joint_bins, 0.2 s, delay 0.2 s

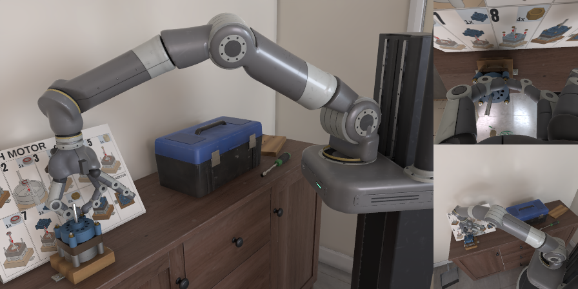R joints -15 52 -19 63 -6 79 114, 757 63 118, 0 0 -100, -76 -64 0, 2, tips 0 -14 159, 30 125 157, 0 12 161, -30 124 157. Torso joints 723. Base. Camera 473 915 555, -7 -95 -31, -100 8 -3

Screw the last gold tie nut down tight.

118 133 107 127 144 133 202 0 128 127 129 128 128 128 128 130 129 128 129 127 128 128 128 128
